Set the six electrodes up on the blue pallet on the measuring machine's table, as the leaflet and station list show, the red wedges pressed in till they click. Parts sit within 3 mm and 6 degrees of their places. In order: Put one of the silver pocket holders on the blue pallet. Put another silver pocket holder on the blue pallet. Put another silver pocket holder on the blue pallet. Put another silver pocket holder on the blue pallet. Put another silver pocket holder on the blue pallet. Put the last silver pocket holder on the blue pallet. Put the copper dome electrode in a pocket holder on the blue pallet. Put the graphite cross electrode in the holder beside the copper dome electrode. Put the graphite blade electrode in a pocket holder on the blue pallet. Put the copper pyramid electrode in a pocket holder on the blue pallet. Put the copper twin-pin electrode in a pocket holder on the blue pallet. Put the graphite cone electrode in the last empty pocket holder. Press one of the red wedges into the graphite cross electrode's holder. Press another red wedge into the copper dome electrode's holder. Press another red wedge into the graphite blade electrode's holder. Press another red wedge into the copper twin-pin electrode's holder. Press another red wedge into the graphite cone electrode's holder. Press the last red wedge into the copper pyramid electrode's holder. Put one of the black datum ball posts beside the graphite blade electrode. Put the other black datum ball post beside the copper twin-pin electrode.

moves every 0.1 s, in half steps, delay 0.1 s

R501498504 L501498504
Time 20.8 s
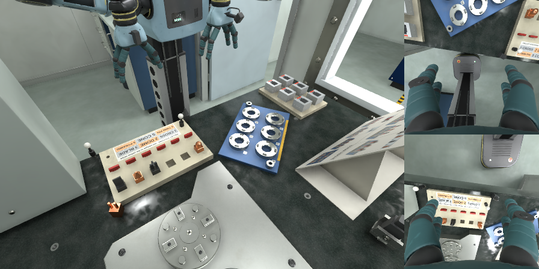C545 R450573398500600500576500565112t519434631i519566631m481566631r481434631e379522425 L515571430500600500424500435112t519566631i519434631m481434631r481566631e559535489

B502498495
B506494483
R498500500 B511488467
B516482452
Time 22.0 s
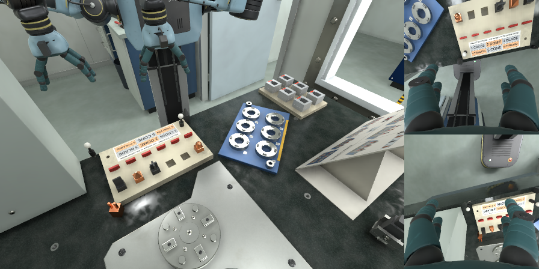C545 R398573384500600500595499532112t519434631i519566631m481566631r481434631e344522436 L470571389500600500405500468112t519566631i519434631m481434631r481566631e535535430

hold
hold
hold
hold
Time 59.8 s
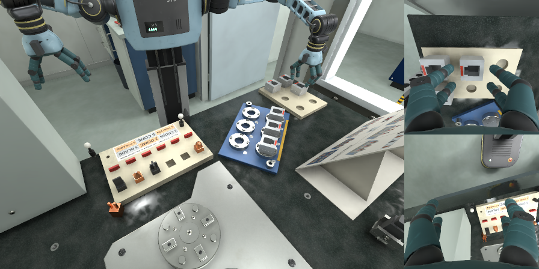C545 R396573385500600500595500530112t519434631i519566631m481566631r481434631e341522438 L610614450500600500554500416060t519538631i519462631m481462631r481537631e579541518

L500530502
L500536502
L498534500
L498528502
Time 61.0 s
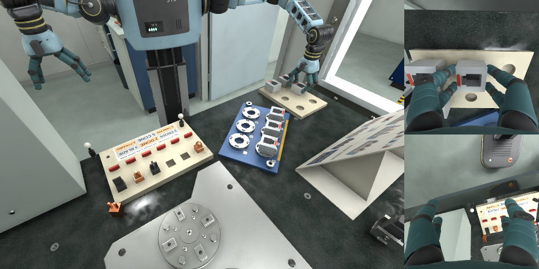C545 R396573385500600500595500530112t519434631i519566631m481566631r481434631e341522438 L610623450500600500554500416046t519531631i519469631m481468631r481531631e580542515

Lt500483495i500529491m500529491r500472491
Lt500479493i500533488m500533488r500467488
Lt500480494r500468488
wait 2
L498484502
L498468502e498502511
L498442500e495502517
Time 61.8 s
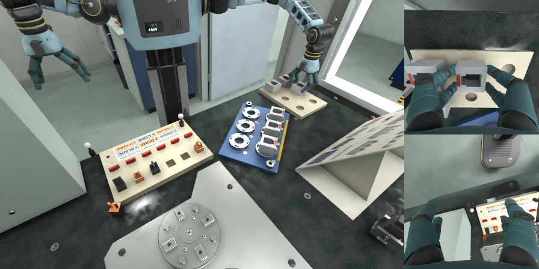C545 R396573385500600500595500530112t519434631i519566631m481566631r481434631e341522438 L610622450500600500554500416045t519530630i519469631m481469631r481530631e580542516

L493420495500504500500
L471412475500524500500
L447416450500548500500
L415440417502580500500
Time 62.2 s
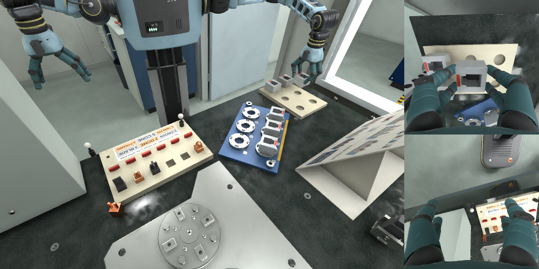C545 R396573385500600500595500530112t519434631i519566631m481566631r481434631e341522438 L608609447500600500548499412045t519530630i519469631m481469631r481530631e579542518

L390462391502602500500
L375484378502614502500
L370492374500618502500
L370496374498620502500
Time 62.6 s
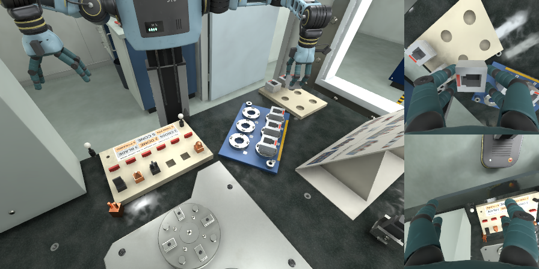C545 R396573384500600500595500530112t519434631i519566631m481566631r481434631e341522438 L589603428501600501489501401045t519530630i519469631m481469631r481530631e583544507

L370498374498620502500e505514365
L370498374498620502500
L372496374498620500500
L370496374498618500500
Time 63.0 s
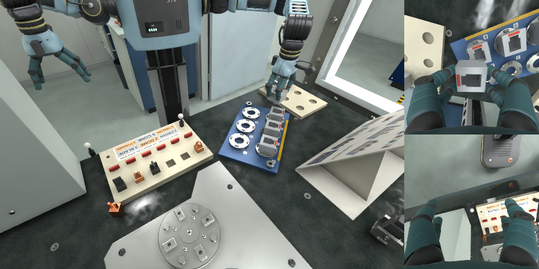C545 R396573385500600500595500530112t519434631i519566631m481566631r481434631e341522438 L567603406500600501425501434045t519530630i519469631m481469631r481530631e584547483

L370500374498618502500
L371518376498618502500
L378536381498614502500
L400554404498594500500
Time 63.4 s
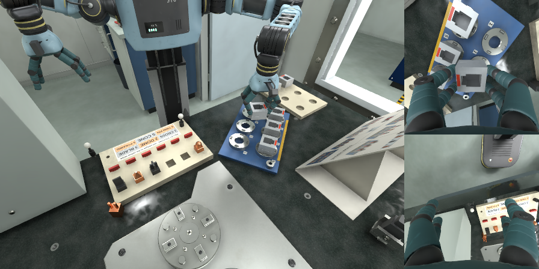C545 R396573384500600500595500530112t519434631i519566631m481566631r481434631e341522438 L544604383500600502400500501045t519530630i519469631m481469631r481530631e575549457

L429558431498568500500
L461544464496538501500
L485522486
L498508498
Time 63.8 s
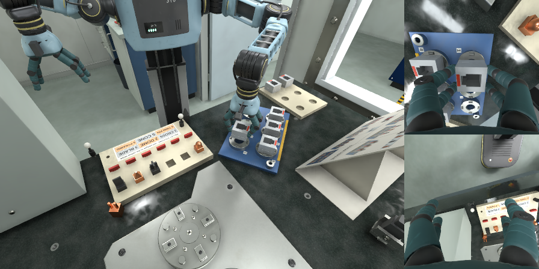C545 R395573384500600500595500530112t519434631i519566631m481566631r481434631e341522438 L532613371500600502408500540045t519530630i519469631m481469631r481530631e563553441

hold
hold
hold
hold
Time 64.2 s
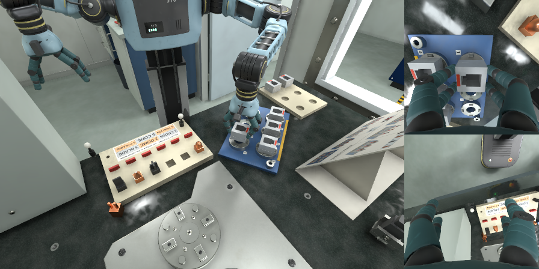C545 R396573384500600500595500530112t519434631i519566631m481566631r481434631e341522438 L532614371500600501408500540045t519530630i519469631m481469631r481530631e562554441

hold
hold
L503496504
L505496505
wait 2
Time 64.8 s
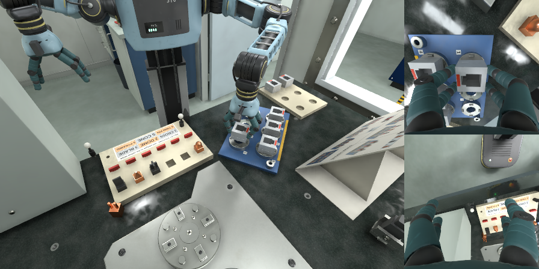C545 R396573384500600500595500530112t519434631i519566631m481566631r481434631e341522438 L532614371500600500408500540045t519530630i519469631m481469631r481530631e562554441

hold
L501504504
L501510504502500498500
L501516504
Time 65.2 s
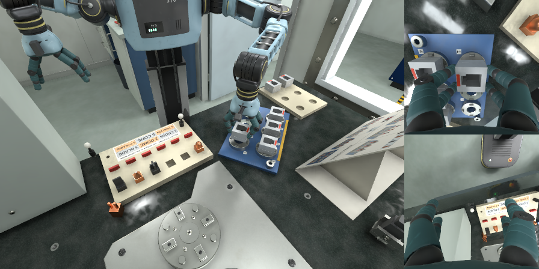C545 R396573384500600500595500530112t519434631i519566631m481566631r481434631e341522438 L532614371500600500408500540045t519530630i519469631m481469631r481530631e563554442

L501518504
L501520504
L501518504
L503516504
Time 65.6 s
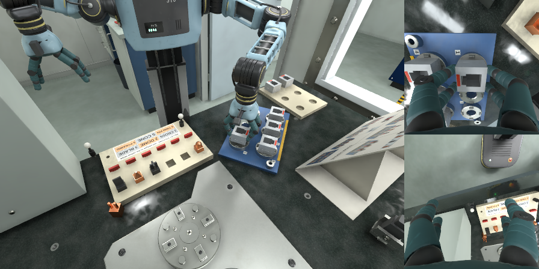C545 R396573384500600500595500530112t519434631i519566631m481566631r481434631e341522438 L532618372501600501408501540045t519530630i519469631m481469631r481530631e562555441

L502512502
L502508502
hold
hold
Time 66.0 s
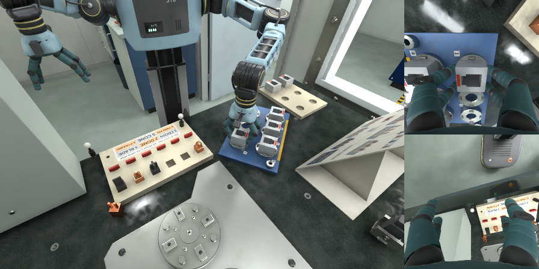C545 R395573384500600500595500530112t519434631i519566631m481566631r481434631e341522438 L532620372501600501408501540045t519530630i519469631m481469631r481530631e562556441

hold
Lt500486497i500525493m500525493r500475492
Lt500495499i500509498m500509498r500491498
Lt500501500i500499500m500499500r500501500
Lt500503500i500497500m500497500r500503500
Lt500504500i500495500m500495500r500504500
Lt500506500i500493500m500493500r500507500
Li500495500m500495500
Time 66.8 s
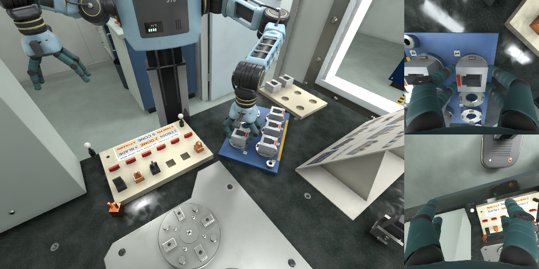C545 R395573384500600500595500530112t519434631i519566631m481566631r481434631e341522438 L532620371501600501408501540051t519534630i519466631m481466631r481533631e562556441

Lt500503501m500498500r500504500
Lr500501500
hold
hold
L500486502
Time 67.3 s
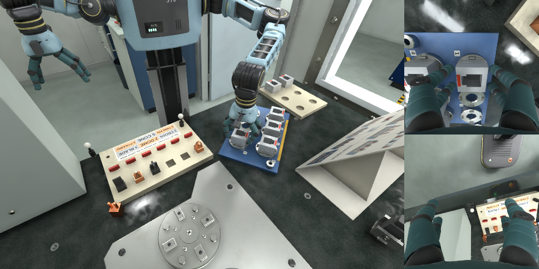C545 R396573384500600500595500530112t519434631i519566631m481566631r481434631e341522438 L532620372501600501408501540060t519538631i519462631m481462631r481538631e562556441

L503468506500498500500
L509446515498490500500
L522434533498476500500
L549444569500450500500
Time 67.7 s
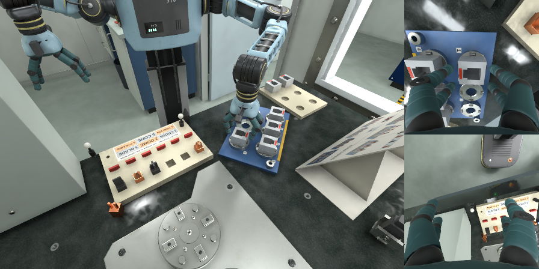C545 R395573384500600500595500530112t519434631i519566631m481566631r481434631e341522438 L533614373501600501407501537060t519538631i519462631m481462631r481538631e563554442

L573464603500424500500
L592484630500404500500
L600494641500394500500
L601500647502390502500
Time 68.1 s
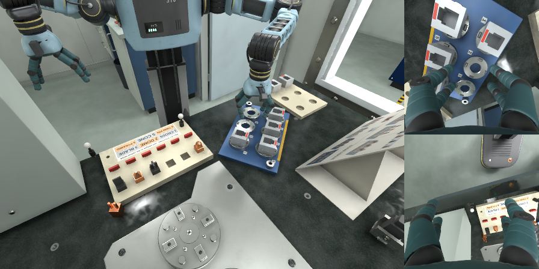C545 R396573384500600500595500530112t519434631i519566631m481566631r481434631e341522438 L546608390501600499400501492060t519538631i519462631m481462631r481538631e575551457

L601502647502388502500
L601506647502388502500
L601508647502388500500
L601512647502390500500
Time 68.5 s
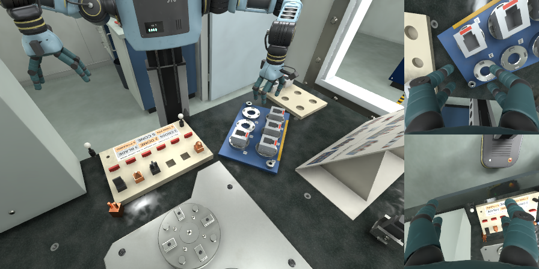C545 R396573384500600500595500530112t519434631i519566631m481566631r481434631e341522438 L563609415500600499428500431060t519538631i519462631m481462631r481538631e584549485

L601514647502390500500
L601516647502390502500
L601518647502388500500e453468626
L598516645502390500500e445472613
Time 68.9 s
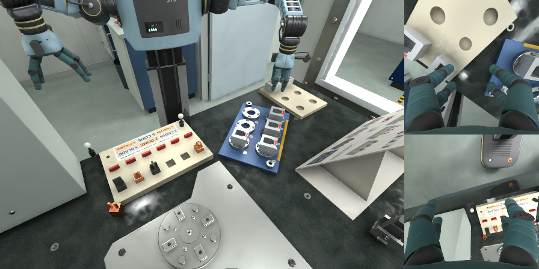C545 R396573385500600500595500530112t519434631i519566631m481566631r481434631e341522438 L581611441500600499487499401060t519538631i519462631m481462631r481538631e581543513

L593514638502396500500e444476597
L577510614502414500500e454484571
L555506584502438500500
L530502545502464498500
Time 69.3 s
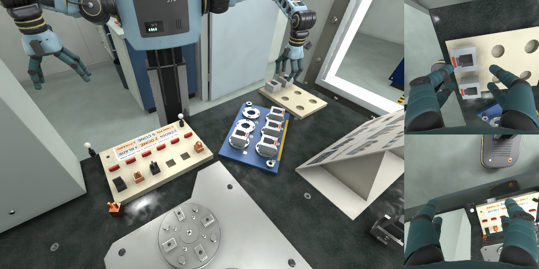C545 R396573385500600500595500530112t519434631i519566631m481566631r481434631e341522438 L597614463499600500545500411060t519538631i519462631m481462631r481538631e572538531

L514502522
hold
L500500502500500500500
hold
hold
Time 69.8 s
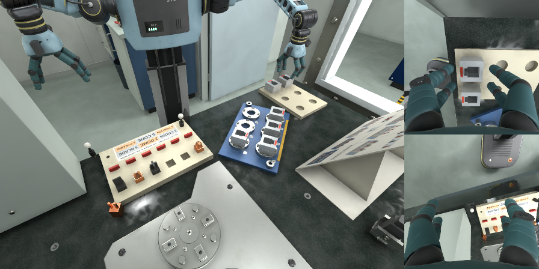C545 R396573385500600500595500530112t519434631i519566631m481566631r481434631e341522438 L600614467500600500554500416060t519538631i519462631m481462631r481538631e569538534

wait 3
L496498501
hold
hold
L498500500
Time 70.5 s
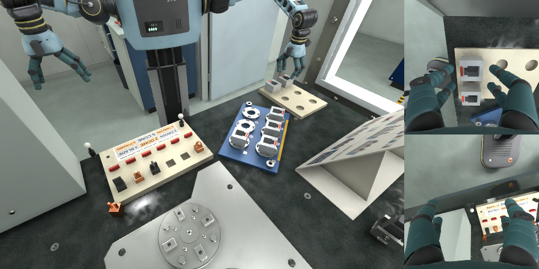C545 R396573385500600500595500530112t519434631i519566631m481566631r481434631e341522438 L599614467500600500554500416060t519538631i519462631m481462631r481538631e569538534

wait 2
L498508500
L498520502
L498532502
L500536500
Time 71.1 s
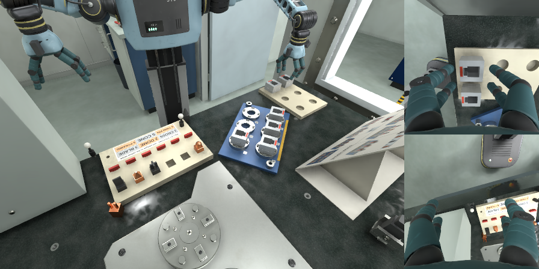C545 R396573385500600500595500530112t519434631i519566631m481566631r481434631e341522438 L599616467500600500554500416060t519538631i519462631m481462631r481538631e570538534

L498534500
L498528502
L498516502
hold
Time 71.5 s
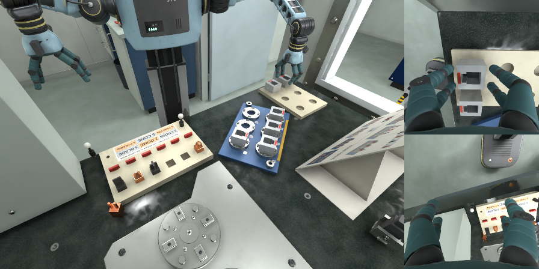C545 R396573385500600500595500530112t519434631i519566631m481566631r481434631e341522438 L599622467500600500554500416060t519538631i519462631m481462631r481538631e571538532

L498500500500500498500
Lt500494500i500506500m500506500r500494500
Lt500488500i500512500m500512500r500488500
Lt500488500i500512500m500512500r500488500
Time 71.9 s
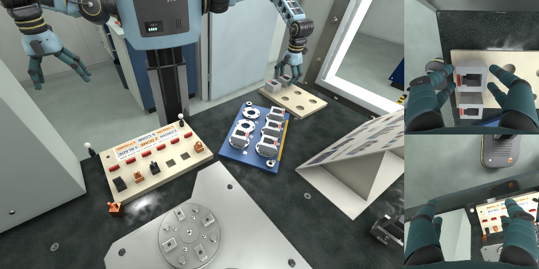C545 R396573385500600500595500530112t519434631i519566631m481566631r481434631e341522438 L599623467500600500554500416059t519537631i519462631m481463631r481538631e571538532

Lt500497499i500505499m500505499r500495499
Lt500491497i500516496m500516496r500485496
Lt500483494i500528491m500528491r500473491
Lt500479494i500532489m500533489r500468489
Li500532489
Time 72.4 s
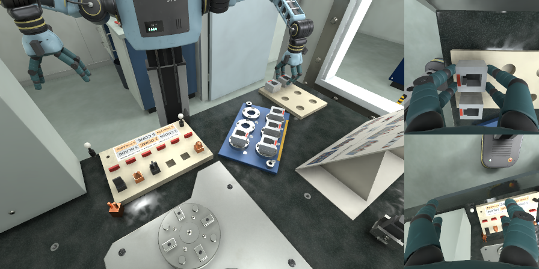C545 R396573385500600500595500530112t519434631i519566631m481566631r481434631e341522438 L599623467500600500554500416045t519530630i519469631m481469631r481531631e571538532

hold
hold
L500462500
L497424496500504500500
L482394481500520500500e488496514
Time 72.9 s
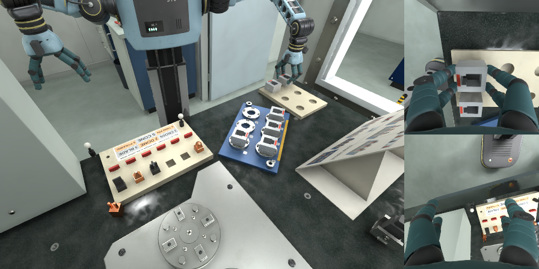C545 R396573385500600500595500530112t519434631i519566631m481566631r481434631e341522438 L599620467500600500554500416045t519530630i519469631m481469631r481530631e571538532

L465392460500542500500e502506498
L438422426500574500500e523510470
L419460398502600502500e546516435
L408488380502614502500e558522411
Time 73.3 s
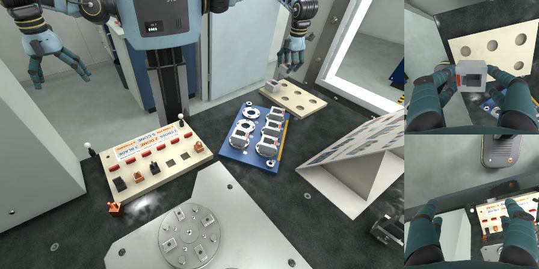C545 R396573385500600500595500530112t519434631i519566631m481566631r481434631e341522438 L592604458501600500527499404045t519530630i519469631m481469631r481530631e571538532

L405498376500620502500e557528395
L403498375498620500500
L401498377498620500500
L399496377498620500500
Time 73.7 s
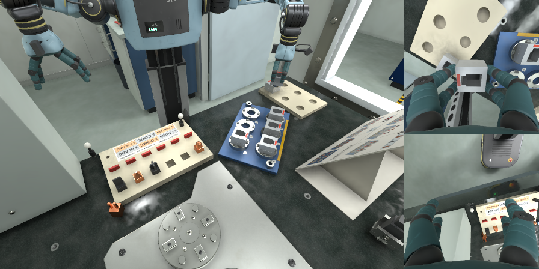C545 R396573384500600500595500530112t519434631i519566631m481566631r481434631e341522438 L576603436501600501456501410045t519530630i519469631m481469631r481530631e581542515

L399498377498620502500
L401498377498622502500
L403500377498622502500
L404514379498620500500e472522349
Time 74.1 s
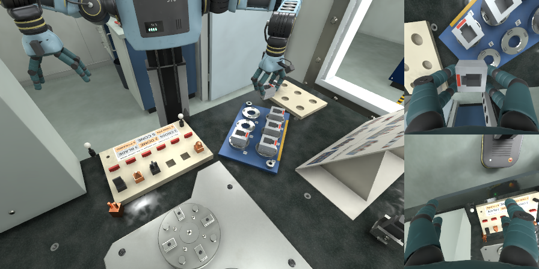C545 R396573384500600500595500530112t519434631i519566631m481566631r481434631e341522438 L559603414500600501407500464045t519530630i519469631m481469631r481530631e585548489

L406532382498614500500e459522359
L423550406498594500500e458522390
L446556432496568501500
L471542464496538501500
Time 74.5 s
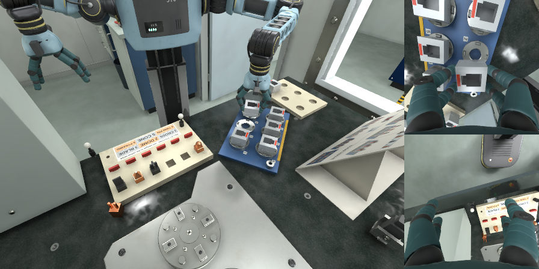C545 R396573384500600500595500530112t519434631i519566631m481566631r481434631e341522438 L543610394500600501404500528045t519530630i519469631m481469631r481530631e579552464

L487522486
hold
hold
hold
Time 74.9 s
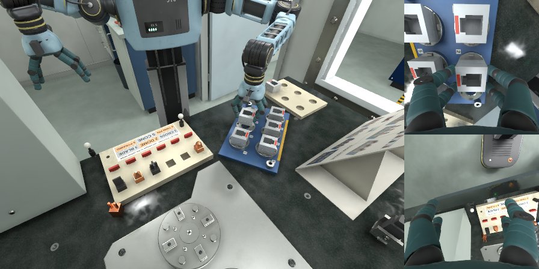C545 R396573385500600500595500530112t519434631i519566631m481566631r481434631e341522438 L540614391500600500408500539045t519530630i519469631m481469631r481530631e576554459

hold
hold
L503498504
hold
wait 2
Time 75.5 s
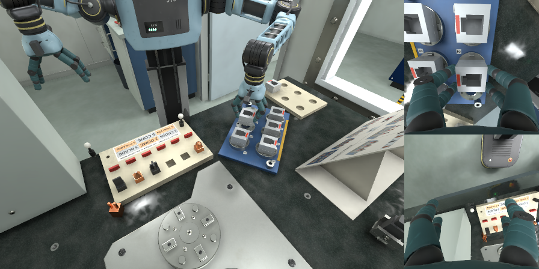C545 R396573384500600500595500530112t519434631i519566631m481566631r481434631e341522438 L541614391500600500408500539045t519530630i519469631m481469631r481530631e576554459

L500502502500502500500
L500508502502504498500
L500516502
L500520502
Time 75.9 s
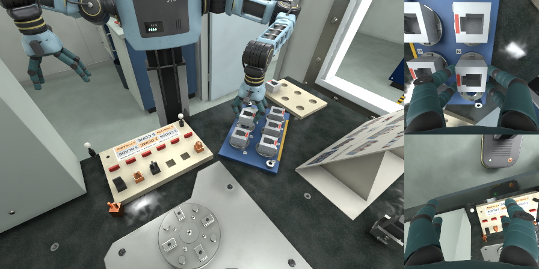C545 R396573384500600500595500530112t519434631i519566631m481566631r481434631e341522438 L541615391501600501408500540045t519530630i519469631m481469631r481530631e576554459

L500520502
L498518502
L500516502
L500512502
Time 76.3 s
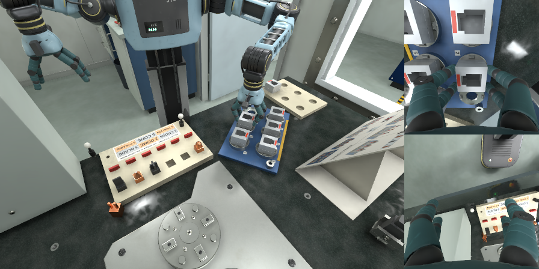C545 R396573384500600500595500530112t519434631i519566631m481566631r481434631e341522438 L541619391501600501409501541045t519530630i519469631m481469631r481530631e575556458

L500506502
hold
hold
hold
L500502502t500485497i500525493m500525492r500476493
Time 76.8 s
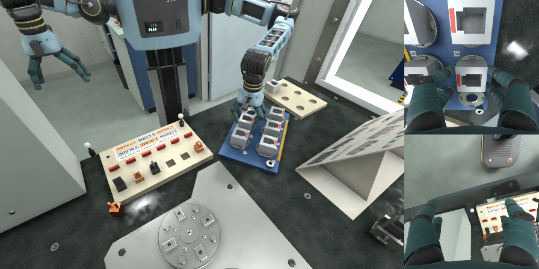C545 R396573384500600500595500530112t519434631i519566631m481566631r481434631e341522438 L541620391501600501409501541045t519530630i519469631m481469631r481530631e575556458

Lt500495499i500509498m500509498r500492498
Lt500501500i500499500m500499500r500501500
Lt500503500i500497500m500497500r500503500
Lt500505500i500495500m500495500r500505500
Lt500506500i500494500m500494500r500506500
hold
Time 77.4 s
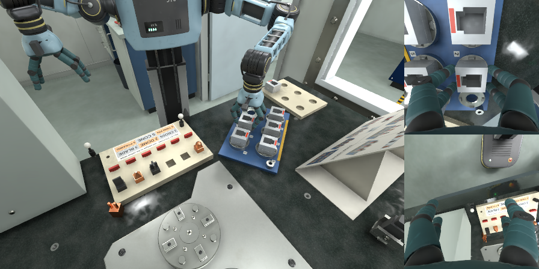C545 R396573384500600500595500530112t519434631i519566631m481566631r481434631e341522438 L541621391501600501409501541053t519534630i519465631m481465631r481534631e575557458

Li500498500m500497500
Lm500499500
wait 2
L500476502
L503452508
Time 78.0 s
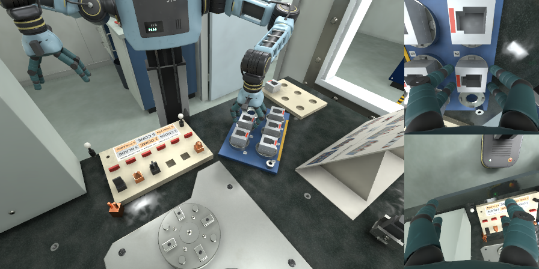C545 R396573384500600500595500530112t519434631i519566631m481566631r481434631e341522438 L541621391501600501409501541060t519538630i519462631m481462631r481538631e575557458

L517428527498506500500
L534424557500514500500
L559444595500524502500
L579470626502532502500t500500501
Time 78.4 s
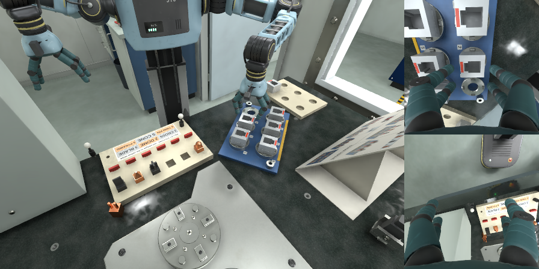C545 R395573384500600500595500530112t519434631i519566631m481566631r481434631e341522438 L543610395501600500410501544060t519538630i519462631m481462631r481538631e578553463

L593494646502536502500
L596504652502538502500
L596516654502540502500
L596522654502540500500
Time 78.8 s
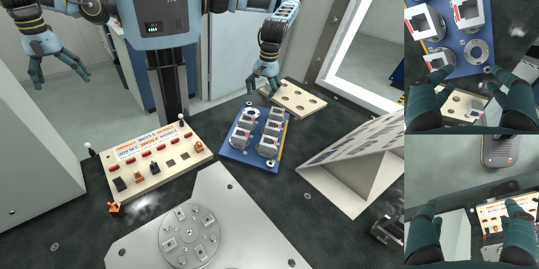C545 R396573385500600500595500530112t519434631i519566631m481566631r481434631e341522438 L558607418500600499421501561060t519538631i519462631m481462631r481538631e585548490

L594530654502540500500
L591530649502536500500e446462643
L572524621504530499500
L552516586502522500500
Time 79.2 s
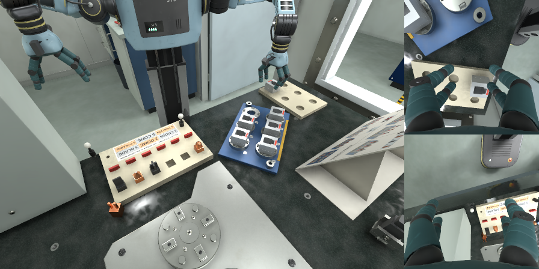C545 R396573385500600500595500530112t519434631i519566631m481566631r481434631e341522438 L575612444500600499438501578060t519538631i519462631m481462631r481538631e579541520

L529510548
L514504522502506500500
hold
hold
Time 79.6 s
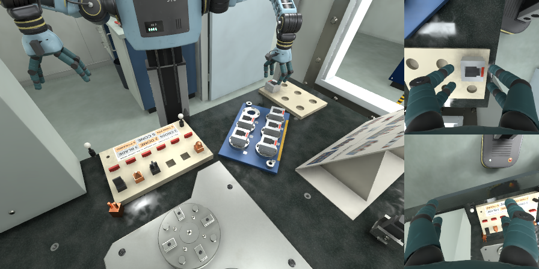C545 R396573385500600500595500530112t519434631i519566631m481566631r481434631e341522438 L582614455500600499446501584060t519538631i519462631m481462631r481538631e573538529

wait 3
L498500502
hold
hold
L496508503
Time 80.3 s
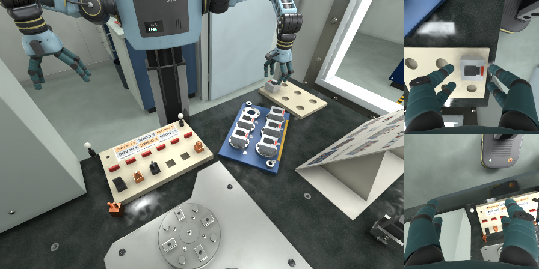C545 R396573385500600500595500530112t519434631i519566631m481566631r481434631e341522438 L582614456500600500446500584060t519538631i519462631m481462631r481538631e573538529

L496520503500498502500
L496532503
L498536502
L498534502
